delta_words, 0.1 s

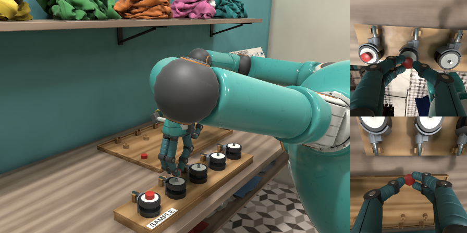R 66 368 999, -3 100 -4, -57 -5 -82, 13, tips 0 -16 145, 12 14 146, -12 14 146. L 7 367 742, -3 100 -4, 62 5 79, 12, tips 0 16 145, 12 -14 146, -12 -13 146. Base. Camera 468, 0 30 95, 100 -1 0

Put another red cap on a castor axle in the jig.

R right 29 up 1 near 42 cw 1 close 13t500509497i500493498m500493498 L right 0 close 12t500490497i500508497m500507497
